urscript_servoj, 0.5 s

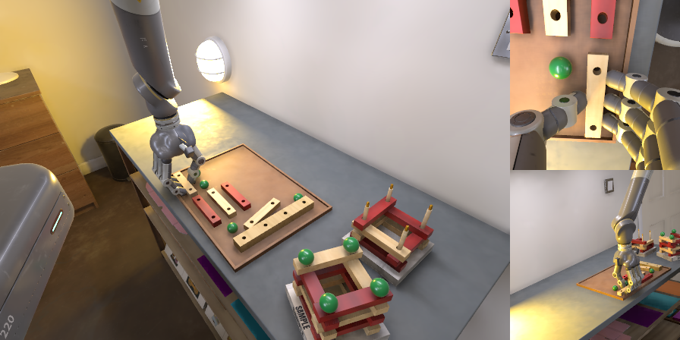R joints -47 53 24 106 -50 34 -114, 267 477 30, 1 0 -100, -91 -41 -1, 18, tips 0 -21 176, 30 20 178, 0 20 178, -30 20 178. Torso joints 848. Base. Camera 366 -195 531, 12 79 -60, 98 -20 -6
servoj([-0.8287, 0.9334, 0.4109, 1.8453, -0.8763, 0.5989, -1.9852])
rq_move(225)
set_thumb([0.000, -0.021, 0.176])
set_index([0.030, 0.020, 0.178])
set_middle([0.000, 0.020, 0.178])
set_ring([-0.030, 0.020, 0.178])
set_torso([0.848])
set_base([0.000, 0.000, 0.0000])

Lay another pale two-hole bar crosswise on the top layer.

servoj([-0.7590, 0.8302, 0.4334, 1.9057, -0.8325, 0.6297, -1.9701])
rq_move(251)
set_thumb([0.000, -0.009, 0.171])
set_index([0.030, 0.013, 0.176])
set_middle([0.000, 0.013, 0.176])
set_ring([-0.030, 0.013, 0.176])
set_base([0.000, 0.000, -0.0001])
